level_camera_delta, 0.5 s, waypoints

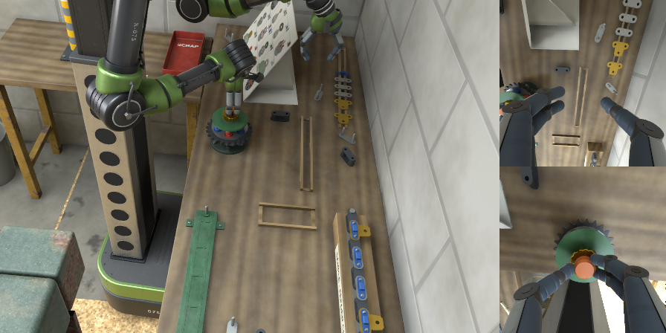R 19 935 1133, 0 100 1, 11 1 -99, 22, tips 0 -19 144, 12 19 146, -12 21 146. L 272 811 1249, 0 100 0, 100 0 -6, 52, tips 0 35 145, 12 -34 146, -12 -34 146. Base. Camera 1894, 6 72 69, 100 -8 0

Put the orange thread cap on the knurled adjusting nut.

R499513500500500500484t500524490i500480492m500478491 L500500500500500500501t500499499i500500500m500500500 B500500500
